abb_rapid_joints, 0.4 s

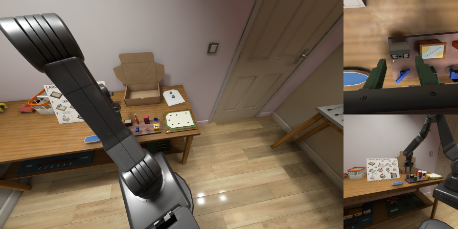R joints -14 39 97 0 44 35, 511 45 108, 0 0 -100, -35 -93 0, 49. Torso joints 478. Base. Camera -101 -38 716, 56 -33 -76, -50 -87 0
MoveAbsJ [-14.0,38.9,96.7,-0.1,44.4,34.8], vmax, fine, tool0;
g_MoveTo 49.1;
Set_torso [477.7];
Set_base [0.0,0.0,0.0];

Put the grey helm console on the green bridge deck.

MoveAbsJ [-14.0,39.8,97.2,-0.1,43.1,34.9], vmax, fine, tool0;
